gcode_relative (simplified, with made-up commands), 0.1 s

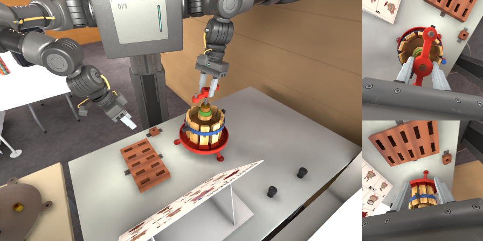R 459 -112 223, -11 41 -91, -97 -26 0, 50. L 433 188 279, 11 -19 -98, -87 -50 0, 38. Base. Camera 1011 -44 669, -74 16 -65, 24 97 -3

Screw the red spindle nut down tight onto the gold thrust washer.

T2 G91 G1 X-0.3 Y0.2 Z-3.9 A0.0 B0.0 C0.0 S27.6
